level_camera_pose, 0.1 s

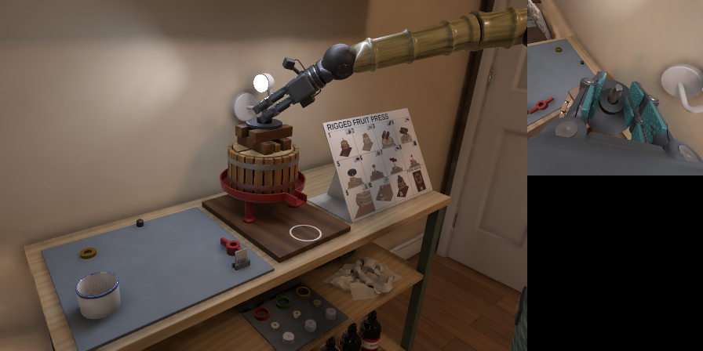R 10 223 1029, -79 59 17, 21 0 98, 42. Camera 1274, 1 37 93, 100 -3 0
R502556507421559517521500598042

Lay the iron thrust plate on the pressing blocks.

R503556507421558517521500598031
